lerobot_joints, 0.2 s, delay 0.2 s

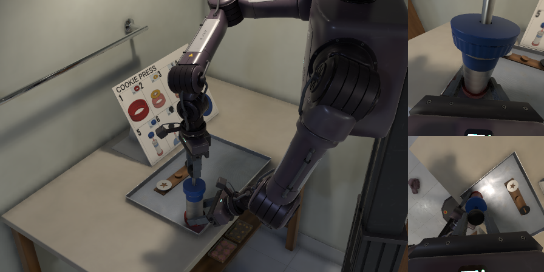R joints 79 19 -106 95 -71 -13 134, 405 -38 197, 0 0 -100, 53 -85 0, 36. L joints 21 4 -111 55 58 -42 -118, 402 -38 26, 85 -11 -52, -12 -99 1, 62. Torso joints 916. Base. Camera 183 1030 1082, 15 -80 -58, -98 -18 0
{"right_j1.pos": 78.8, "right_j2.pos": 18.7, "right_j3.pos": -106.3, "right_j4.pos": 95.5, "right_j5.pos": -71.2, "right_j6.pos": -12.6, "right_j7.pos": 134.0, "right_grip.pos": 33, "left_j1.pos": 21.1, "left_j2.pos": 4.4, "left_j3.pos": -111.0, "left_j4.pos": 54.9, "left_j5.pos": 57.8, "left_j6.pos": -41.9, "left_j7.pos": -118.2, "left_grip.pos": 56, "t1.pos": 916.5, "forward.pos": 0.0, "left.pos": 0.0, "turn_left.pos": 0.0}

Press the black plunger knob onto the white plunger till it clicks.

{"right_j1.pos": 76.8, "right_j2.pos": 17.9, "right_j3.pos": -107.4, "right_j4.pos": 92.8, "right_j5.pos": -69.3, "right_j6.pos": -13.6, "right_j7.pos": 132.1, "right_grip.pos": 24, "left_j1.pos": 21.2, "left_j2.pos": 4.3, "left_j3.pos": -110.9, "left_j4.pos": 54.7, "left_j5.pos": 57.5, "left_j6.pos": -42.0, "left_j7.pos": -118.2, "left_grip.pos": 47, "t1.pos": 916.1, "forward.pos": 0.0, "left.pos": 0.0, "turn_left.pos": 0.0}
